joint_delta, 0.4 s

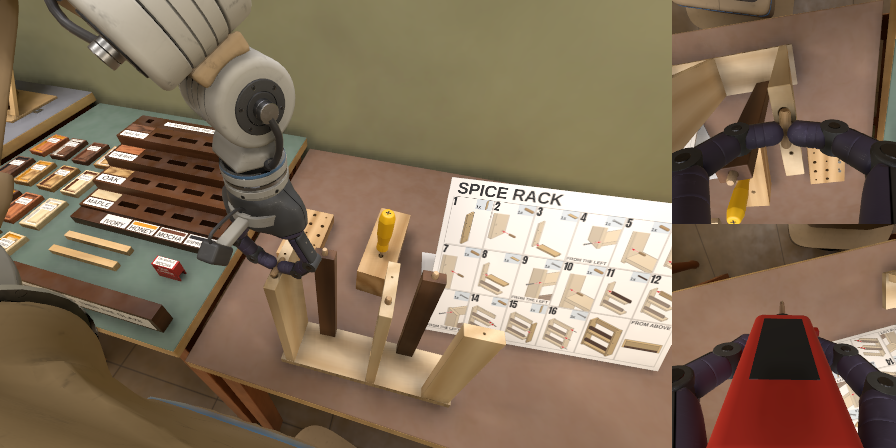R joints 127 39 -104 121 -84 28 80, 329 -262 294, 0 0 -100, 0 100 0, 34, tips 0 -27 145, 0 24 146. L joints 131 36 -106 143 -69 26 116, 251 226 267, 0 0 -100, -15 99 0, 2, tips 0 11 130, 0 -8 131. Torso joints 529. Base. Camera 87 40 617, 57 35 -74, 52 -86 0

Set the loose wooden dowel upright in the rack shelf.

R501500500499499501500485t500539481i500448463 L502499502498499504500498t500497498i500504497
